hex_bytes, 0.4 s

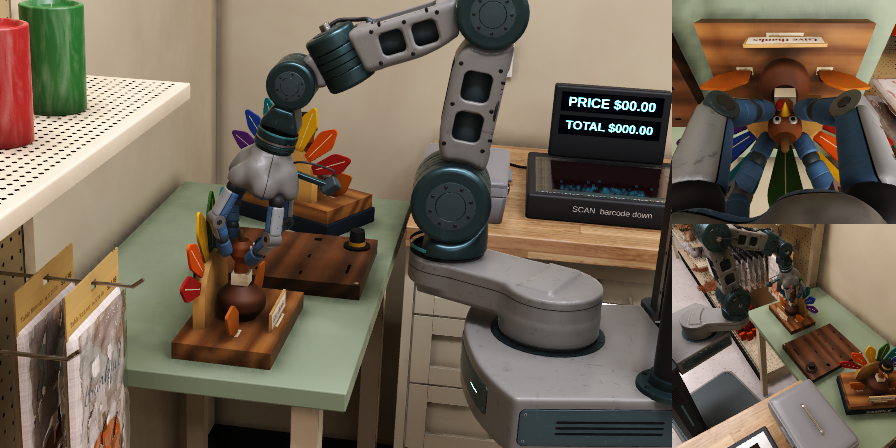R -114 582 1551, -26 96 4, -79 -19 -58, 34, tips 0 -26 157, 28 0 157, 0 27 158, -26 0 157. Camera 721, 1 33 94, 100 -4 0

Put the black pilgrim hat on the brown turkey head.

7E17C7667800800800B3D8007BE80482E80080380083D8057BD800806
